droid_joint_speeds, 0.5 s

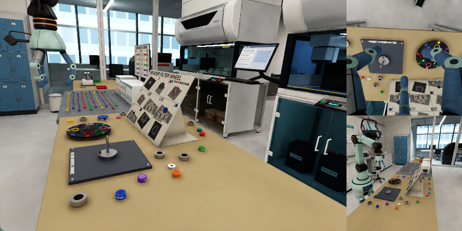R joints -9 -7 106 -2 72 -77, 354 51 246, 0 0 -100, 8 100 0, 80, tips 0 -54 146, 39 23 147, -39 23 147. Torso joints 232. Base. Camera 705 -611 328, 5 96 -27, 100 -4 4

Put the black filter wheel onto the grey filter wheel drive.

[-0.24, 0.13, 0.07, -0.05, -0.21, 0.45, 0.65, 0.000, 0.035, 0.000, -0.015, -0.009, 0.000, 0.015, -0.009, 0.000, 0.000, 0.000, 0.000, 0.000]
